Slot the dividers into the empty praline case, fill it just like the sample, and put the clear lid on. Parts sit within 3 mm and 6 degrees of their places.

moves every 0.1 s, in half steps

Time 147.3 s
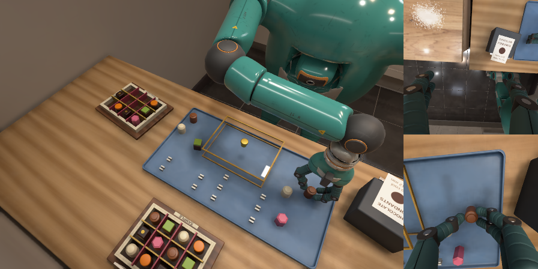C553 R567643315499600500584500446019t500481646i512517647m488516647e510582362 L649579298500600500414500552126t500575645i512426647m488426647e702555338

Rt500503499i500498499m500497499
Rt500507497i500495498m500495498
Rt500509497i500494498m500493498
R500498500
R500488500i500494498m500493498
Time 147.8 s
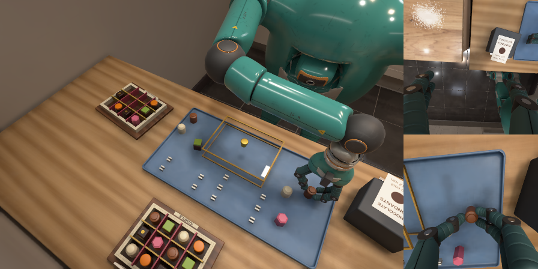C553 R567643315499600500584500446016t500482645i512516646m488515647e510582362 L649579298500600500414500552126t500575645i512426647m488426647e702555338

R498474501
R487456509
R469446522
R446448539
R427456554500502500500e418472543
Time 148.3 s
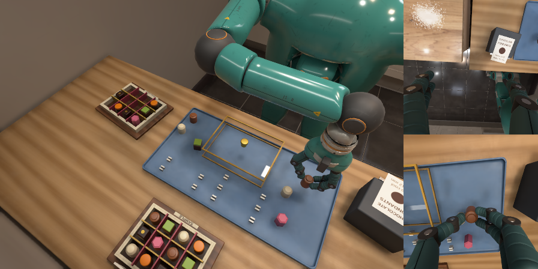C553 R562634318499600499584500446016t500482645i512516646m488515647e503576365 L649579298500600500414500552126t500575645i512426647m488426647e702555338

R416466560e409476555
R413474562502502499500e414486559
R414480563502502499500e416494567
R412484564e421492573
R411488563e427490579
